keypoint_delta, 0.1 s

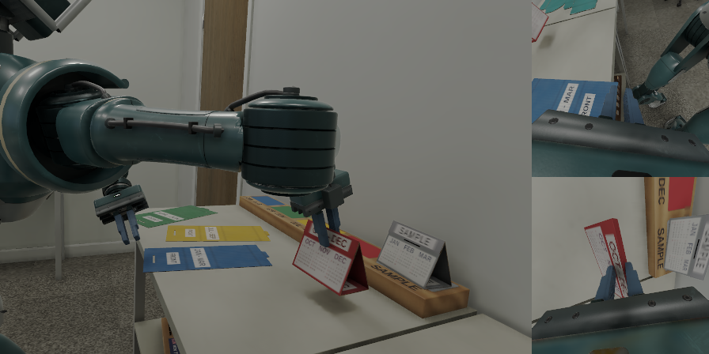R 138 207 673, 30 94 18, 81 -35 47, 18. L -288 275 791, 47 60 -64, -88 38 -29, 13. Base. Camera 340, 1 15 99, 100 -7 0

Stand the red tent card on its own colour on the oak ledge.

R506494552505498500498502495 B500500500
